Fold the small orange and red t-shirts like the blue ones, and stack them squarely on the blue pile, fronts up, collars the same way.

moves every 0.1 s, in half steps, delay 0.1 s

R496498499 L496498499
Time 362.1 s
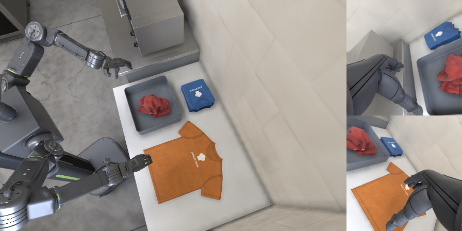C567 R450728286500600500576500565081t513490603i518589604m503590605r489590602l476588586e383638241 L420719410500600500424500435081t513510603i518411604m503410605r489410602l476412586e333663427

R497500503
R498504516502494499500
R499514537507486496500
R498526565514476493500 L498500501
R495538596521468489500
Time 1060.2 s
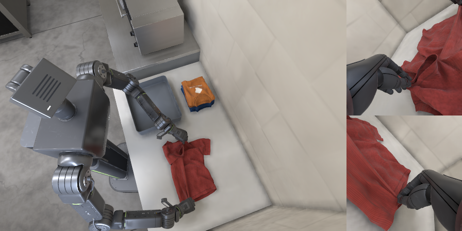C567 R510790245515599508588483545000t513537604i517542605m503541607r490538603l477540592e413730228 L503786329522597490412524541000t514462605i519455606m502462605r490462602l477460591e425730399

R515514506 L524522510503494505500
R507508504500500502500
L505506503
R500500502
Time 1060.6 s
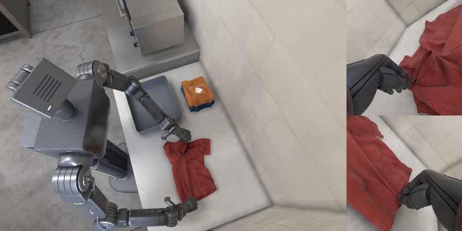C567 R512793246513599507588486545000t513537604i517542605m503541607r490538603l477540592e417731230 L508790331520598492410521538000t514462605i519455606m502462605r490462602l477460591e429731396

hold
hold
hold
hold
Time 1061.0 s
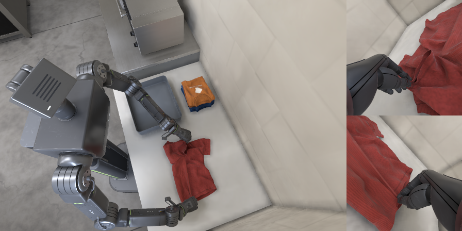C567 R513793246512599507588486545000t513537604i517542605m503541607r490538603l477540592e417731230 L508790331519598493410521538000t514462605i519455606m502462605r490462602l477460591e429731395

hold
L498500500
L500502500t501481492i497513495m501503498r499497500l499497501
L500504502t500498498i498499500m501493500r500492500l498490502
L500506502t499515499i499489499m501482500r499483501l499483501
Lt499520500i499488498m501481500r500485500l501485500
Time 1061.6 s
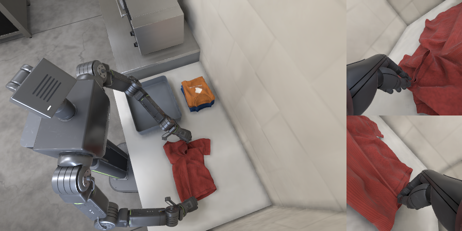C567 R513793246512599507588486545000t513537604i517542605m503541607r490538603l477540592e417731230 L508790331519598493410521538000t513461605i518453607m502460605r489459602l475457592e429731395

L500502502t498522499i499488497m502483499
L501498502t499510500i500494500m501493500r501493499l501494499
L503496503t500503500m500499500l501496499
L505494503r500497500
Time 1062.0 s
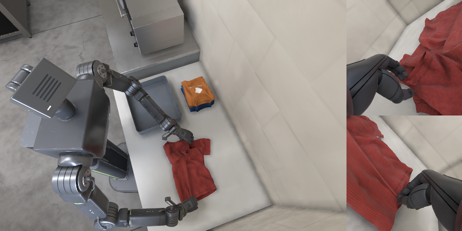C567 R513793246512599507588486545000t513537604i517542605m503541607r490538603l477540592e417731230 L508791331519598493410521538029t512481604i518440605m504440605r490442602l476441592e429731395

L505492503i500501500
L505484503t500499500
L505474503
L505464503
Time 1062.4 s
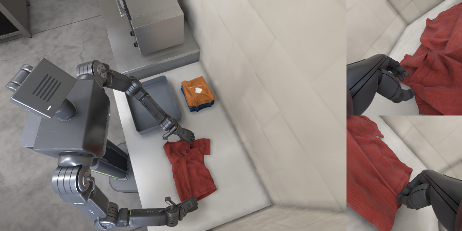C567 R513793246512599507588486545000t513537604i517542605m503541607r490538603l477540592e417731230 L509790331519598493410521538027t513481604i518441605m503441605r489441602l477439592e430730395

L503460503
L501468502
hold
hold
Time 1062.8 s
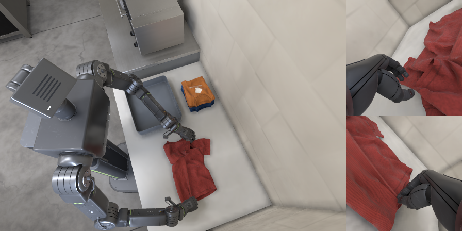C567 R513793246512599507588486545000t513537604i517542605m503541607r490538603l477540592e417731230 L510785332519598493410521538027t512480604i518441605m503441605r489441602l477439592e431729397

hold
hold
L494494501500496502500t500503500i500497500m500497500r500497500l500497500
L489488502499488504500t500509500i500491500m500491500r500491500l500493500e494502499
L483480504501480506500t500514500i500486500m500486500r500486500l500487500e487506495
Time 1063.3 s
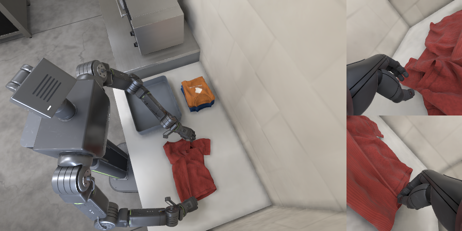C567 R513793246512599507588486545000t513537604i517542605m503541607r490538603l477540592e417731230 L510784332519598493409520537030t512482604i518439605m503439605r489439602l477437592e431729398

L476476506501472506500t500517500i500484500m500483500r500484500l500487499e478510488
L472474505502466509500t500518500i500483500m500483500r500483500l500487497e474516481
L468478505502464509500t500517499i500484499m500483500r500484500l500488495e473518477
L468482505502464509500l500490495
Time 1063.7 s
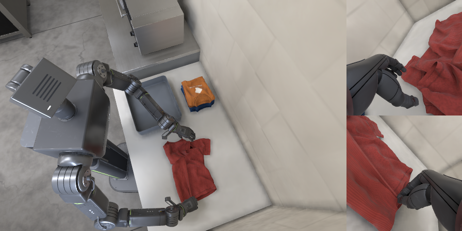C567 R513793246512599507588486545000t513537604i517542605m503541607r490538603l477540592e417731230 L507780333516599495404516523071t512502605i518418606m503419605r489418602l477420590e427731396

L468486505502464509500r500494500
L468490505502464509500
L466496504502462511500l499498499
L467500502502462511500
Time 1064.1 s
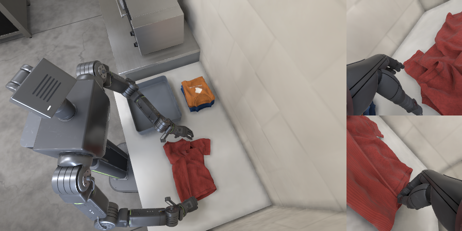C567 R513793246512599507588486545000t513537604i517542605m503541607r490538603l477540592e417731230 L503778333512599499401512507081t512510603i518413605m503410605r489410602l477414587e424733392

L467504502500464510500
L467510500500464508500
L467514502498464508500e466516453
L465520500498464508500e458516442
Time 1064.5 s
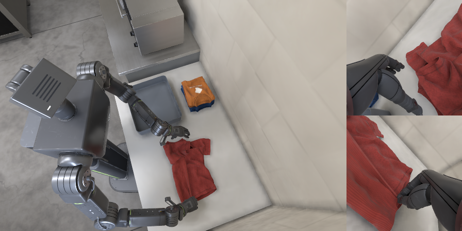C567 R513793246512599507588486545000t513537604i517542605m503541607r490538603l477540592e417731230 L497779334507600500401507487081t512510603i518413605m503410605r489410602l476412586e420736387

L465522500498464510500e460514443
L467522498500470508500
L475518500501476506500
L484512500501484504500
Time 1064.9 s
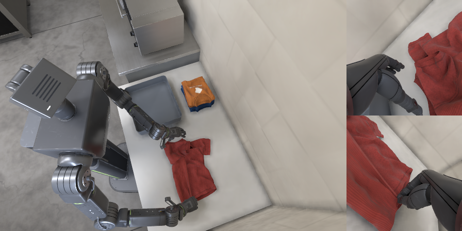C567 R512793246512599507588486545000t513537604i517542605m503541607r490538603l477540592e417731230 L492783333502600500406502467081t512510603i518413605m503410605r489410602l476412586e413738377

L491506502
hold
hold
hold
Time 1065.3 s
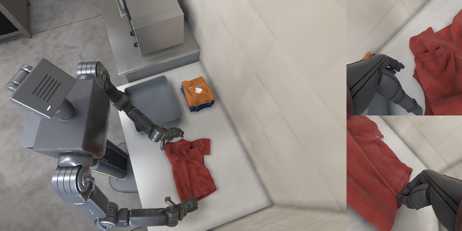C567 R513793246512599507588486545000t513537604i517542605m503541607r490538603l477540592e417731230 L490784333500600501408500462081t512510603i518413605m503410605r489410602l476412586e412738376

hold
L498506500498502500500
L496512499498506500500
L494520499500510498500
L492528498500512498500
L492532498500514498500
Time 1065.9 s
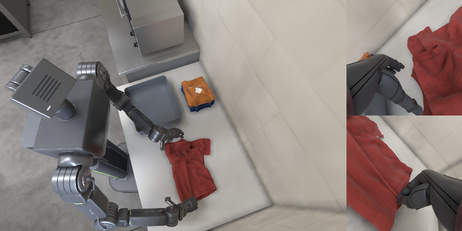C567 R513793246512599507588486545000t513537604i517542605m503541607r490538603l477540592e417731230 L490786333500600500406500465081t512510603i518413605m503410605r489410602l476412586e412738376

L494534499500514498500
L494536499500516498500
L497536497500516498500
L496536499500514498500
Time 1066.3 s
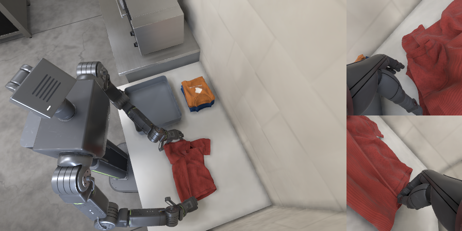C567 R513793246512599507588486545000t513537604i517542605m503541607r490538603l477540592e417731230 L489792332501600501404502473081t512510603i518413605m503410605r489410602l476412586e412738378

L498534500498512500500
L498530501
L498524501
L498514501500502500500
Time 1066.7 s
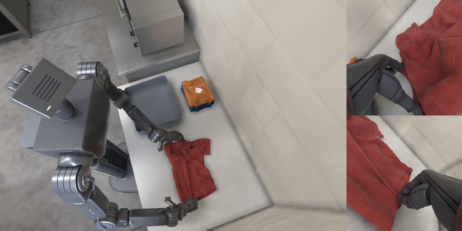C567 R513793246512599507588486545000t513537604i517542605m503541607r490538603l477540592e417731230 L489797332501600500402502478081t512510603i518413605m503410605r489410602l476412586e412738379

hold
hold
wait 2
L496500507
L495500513500498500500t501500500i500498499
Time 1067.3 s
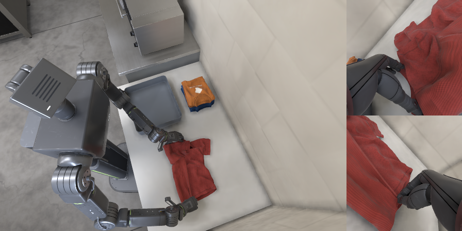C567 R513793246512599507588486545000t513537604i517542605m503541607r490538603l477540592e417731230 L489798332501600501402502479081t512510603i518413605m503410605r489410602l476412586e412738379

L493500521
L491500527500496500500
L490500531500496498500
L488500534500494498500i500496499m500501500
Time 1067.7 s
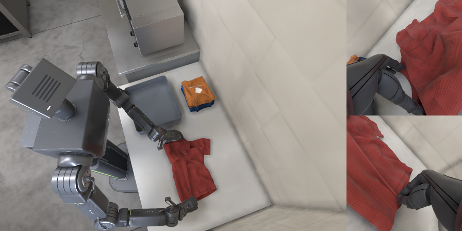C567 R513793246512599507588486545000t513537604i517542605m503541607r490538603l477540592e417731230 L488798335502600501403502477081t514511603i518414605m503410605r489410602l476412586e411738381

L487502536t499500500
L487502536500494500500e489494526
L488500534
L489500534500494500500t499499500i500501500
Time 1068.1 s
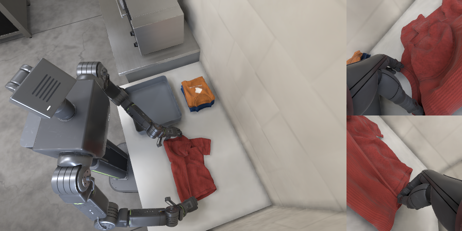C567 R512793246512599507588486545000t513537604i517542605m503541607r490538603l477540592e417731230 L487798340502600501403502475081t513512603i518410604m504411605r489410602l476412586e409737384

L489500534
L490500533500496500500t499499500m500499500
hold
L493500513
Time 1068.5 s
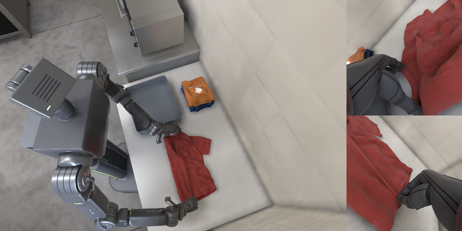C567 R513793246512599507588486545000t513537604i517542605m503541607r490538603l477540592e417731230 L485798345502600501404502473081t513511603i518411604m504410605r489410602l476412586e407736388

Lt499499500
hold
Lm499501501
Lt499499500
hold
Lt499498500
Lm500501500
Lt500498500
Lt500498500
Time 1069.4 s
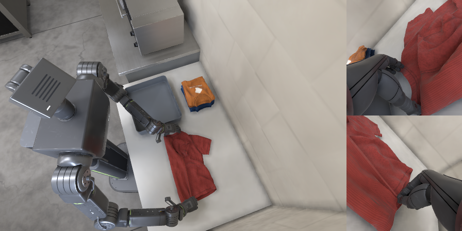C567 R513793246512599507588486545000t513537604i517542605m503541607r490538603l477540592e417731230 L485798346502600501404502472081t513507603i518411604m503411605r489410602l476412586e406736389

hold
Lt500499500
hold
Lm500502499
Lt501500500
Lm500501500
hold
hold
hold
hold
Lm500499500
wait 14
Lt500499500
Lm500499500
Lm500499501
Lt500500501
hold
hold
hold
hold
Lt499500499
Lm499501499
hold
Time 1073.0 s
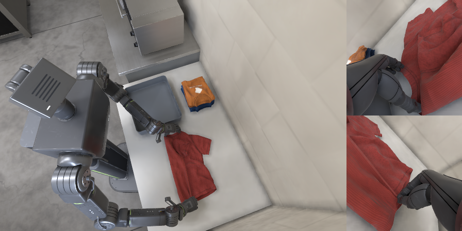C567 R513793246512599507588486545000t513537604i517542605m503541607r490538603l477540592e417731230 L485798346502600501404502472081t513506604i518411604m503410606r489410602l476412586e406736389

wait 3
Lm500501500
Rt502518492i499488495m501493496r499502500l499502500
R500500500t501502497i501502499m500505498r499508500l497509501 L500496502
R502502500t500484500i501516500m500516499r498521501l497521501 L500492502
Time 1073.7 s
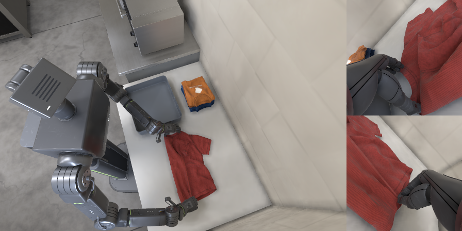C567 R513793246512599507588486545000t513537604i515544606m503542607r489539603l477541592e417731230 L485798346502600501404502472081t513507603i518411604m503411605r489410602l476412586e406736389

R504502499t500477501i501518500m500518500r500520500l500521500 L500486502t500499500m501500500
R504502499t500479501i501518500m500516499r501513499 L498478501t500502501
R504502499t500489500m500510499r501509499l501508499 L498470500t500503500
Rm500505499l501504499 L498462501t500504500
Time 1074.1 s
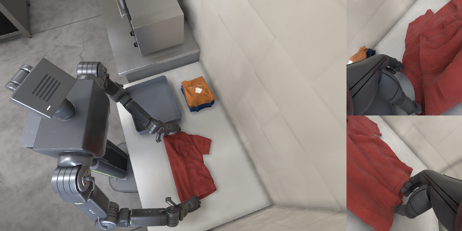C567 R513794245512599507588486545033t513516605i517562606m503561606r489560602l476563592e418731230 L485796346502600501404502472081t513508603i518411604m504411605r489410602l476412586e406736389

R502500500i500501500 L498452500t500502500
R502496500 L498446501
R504490499 L498440501
R506488499 L498448501
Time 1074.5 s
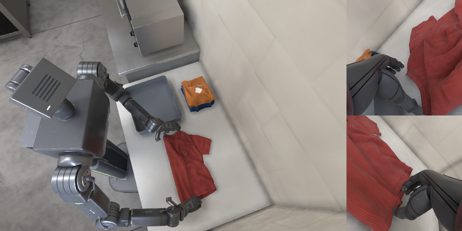C567 R514794245512599507588486545037t513514604i517564605m503564605r489565602l477566591e419731231 L485789346502600501404502472081t512511603i518411604m504411605r489410602l476412586e406736390

hold
hold
hold
hold
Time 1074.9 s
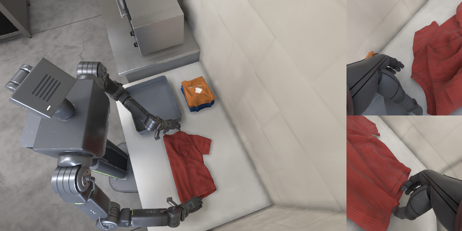C567 R515793245512599507588486545037t513514604i517564606m503564605r489565602l477566591e420731230 L485783346502600501404502472081t512510603i518411604m504411605r489410602l476412586e405735391

hold
hold
hold
hold
R496498501
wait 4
R505484503 L510486494500502498500t500495501i500510501m500507500r500506500l500504502e516500502
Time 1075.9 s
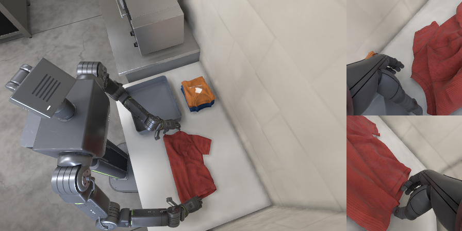C567 R515792245512599507588486545037t513514604i517564606m503564605r489565602l477566591e419731230 L485783346502600501404502472081t512510603i518411604m504411605r489410602l476412586e405735391

R513468507498502501500 L522474485500508498500t500489501i500516501m500512500r500511500l501508504
R524444512497504503500 L544458474501514496500t500489501i500515501m500513501r500511500l501508504
R533432518497506505500 L562450466501518496500t500488500i500513500m500513500r500511500l500507503
R541428525497506505500e536496503 L577450461499522494500t500489500i500506500m500512500r500511500l500509502
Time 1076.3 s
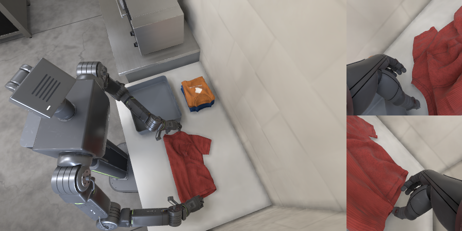C567 R517788246511599506589487544037t513514604i517564606m503564605r489565602l477566591e420731230 L489779343503600501403503477062t513500605i518427605m504423605r489421603l477420590e409736391

R549432528499506504500 L588458462500526492500t500488500i500505500m500510500r500511500l500510501
R550442531499506504500 L595466464500528492500t500495500i500504500m500505500r500506500
R552448533 L598472468500528492500t500496500m500503500r500505500l500505500
R553454536498504501500 L601478473499526494500t500501500i500501500m499500500
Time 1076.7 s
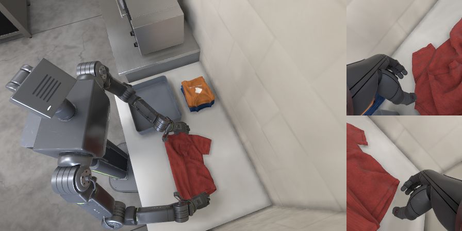C567 R524778250509599504590490542037t513514604i517564606m503564605r489565602l477566591e426730231 L503773337507600501401507490041t513488605i518435605m504435605r489432603l477431591e420735388

R553460536498504501500 L602480480499526494500t500494500i500503500m500502500
R553466536498504501500 L605484484498526493500t500499500i500501500m500501500l500501500e587472490
R553470536500504502500 L606486487498526491500t500495500i500503500m500502500e584466492
R553476538500504502500 L609490492498524491500t500500499i500499500m499500500e585462490
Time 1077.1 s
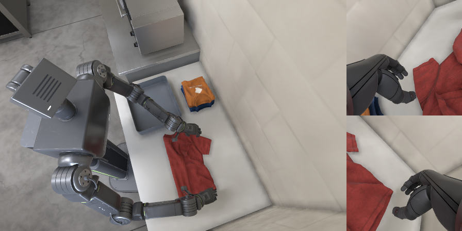C567 R534771256508600503591492540037t513514604i517564606m503564605r489565602l477566591e436729237 L521770333510600499401510506036t513485605i518437605m504436605r489435603l477433591e436731385

R551482537 L606492495500522492500t500500499m500499500
R543488533500502502500 L593494500499518494500t500501500m500499500
R533490527 L572494501499514496500
R519494517 L545496503
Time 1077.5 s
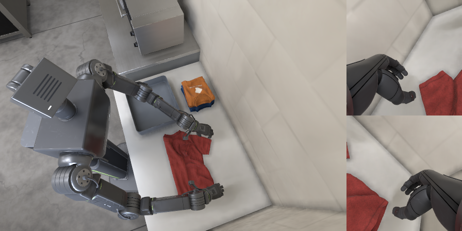C567 R541769261506600503592493538037t513514604i517564606m503564605r489565602l477566591e444727241 L537770333513599498402513516037t513485604i518436605m503436605r489435603l477434591e447726383

L522496503499506498500
R501496504
hold
hold
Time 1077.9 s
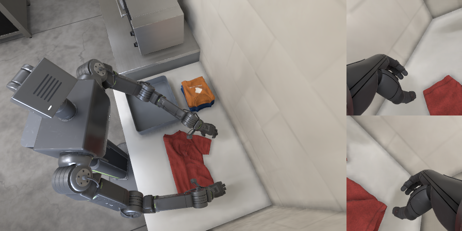C567 R543769262506600503592493538037t513514604i517564606m503564605r489565602l477566591e445726242 L540769333514599497403514519037t513485604i518436605m503436605r489435603l477434591e450724382

hold
R498500500 L498502501
R498510500e502508499 L498510501e502510499
R498526501e502526499 L498526501e503526497
R498544501e502544500 L498544500e503544497
